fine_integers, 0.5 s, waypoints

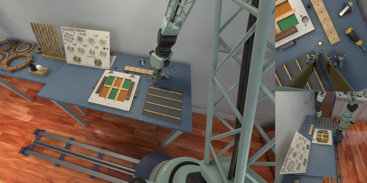R 647 227 918, 2 3 -100, 83 -55 0, 19. Base. Camera 49 227 1581, 55 14 -82, 24 -97 0
64661,22677,91801,-27506,-14735,-511,1944,0,0,0

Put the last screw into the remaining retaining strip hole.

64819,22594,88319,-27557,-14743,-496,1944,5,4,3
